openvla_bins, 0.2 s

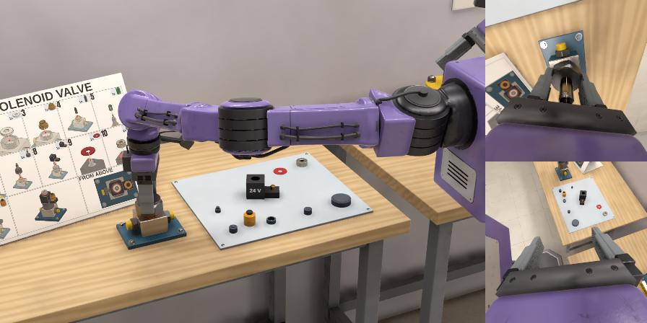R 431 -179 1652, -73 63 27, -19 -57 80, 94. L -200 84 1720, 1 89 46, 1 46 -89, 51. Base. Camera 1782, -2 -89 -46

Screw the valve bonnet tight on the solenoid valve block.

128 128 128 128 128 128 255 128 128 128 128 128 128 184 128 128 128
